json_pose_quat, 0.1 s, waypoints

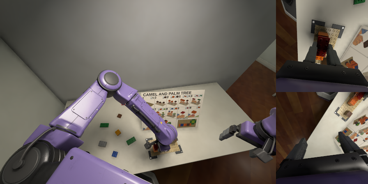R 369 -301 1085, 0 0 -100, 26 97 0, 94. L 324 -33 849, 0 1 -100, 86 51 0, 31. Base. Camera 122 26 1540, 61 23 -76, 35 -93 0
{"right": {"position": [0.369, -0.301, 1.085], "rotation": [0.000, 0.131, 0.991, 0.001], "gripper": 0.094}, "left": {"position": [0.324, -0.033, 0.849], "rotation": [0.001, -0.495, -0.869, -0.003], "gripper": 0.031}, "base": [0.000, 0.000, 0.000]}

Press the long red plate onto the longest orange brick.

{"right": {"position": [0.369, -0.299, 1.086], "rotation": [0.000, 0.129, 0.992, 0.000]}, "left": {"position": [0.322, -0.033, 0.846], "rotation": [0.000, -0.495, -0.869, -0.002], "gripper": 0.021}}
